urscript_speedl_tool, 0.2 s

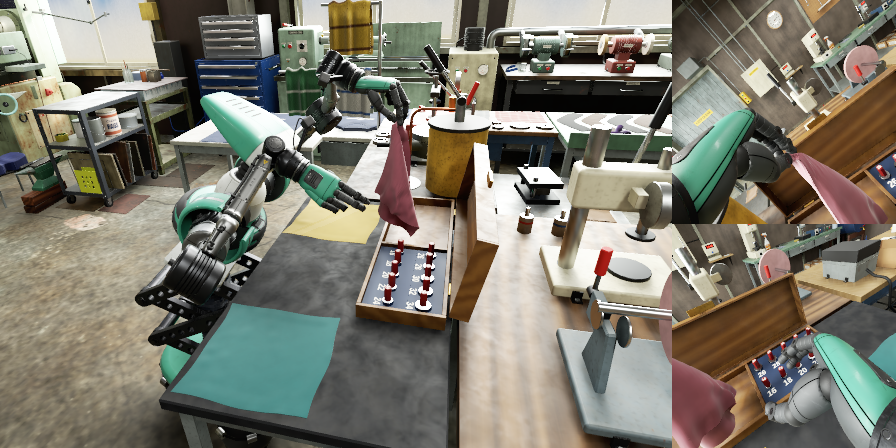R 32 425 916, 69 64 34, 44 0 -90, 55, tips 14 11 125, 23 81 126, 7 82 125, -10 40 66, -22 39 59. L 144 275 1042, 45 87 -20, -80 49 35, 0, tips 14 -46 122, 24 -53 126, 5 -51 125, -10 -43 56, -22 -42 51. Base. Camera 606, -2 47 88, 100 3 0

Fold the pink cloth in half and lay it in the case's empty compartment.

speedl(in_tool([0.000, 0.000, 0.000, 0.00, 0.00, 0.00]), a=5) # right
rq_move(108) # right
set_thumb([0.000, 0.000, 0.000]) # right
set_index([0.000, 0.000, 0.000]) # right
set_middle([0.000, 0.000, 0.000]) # right
set_ring([0.000, 0.000, 0.000]) # right
set_little([0.000, 0.000, 0.000]) # right
speedl(in_tool([0.000, 0.000, 0.000, 0.00, 0.00, 0.00]), a=5) # left
rq_move(255) # left
set_thumb([0.000, 0.000, 0.000]) # left
set_index([0.000, 0.000, 0.000]) # left
set_middle([0.000, 0.000, 0.000]) # left
set_ring([0.000, 0.000, 0.000]) # left
set_little([0.000, 0.000, 0.000]) # left
set_base([0.000, 0.000, 0.00])
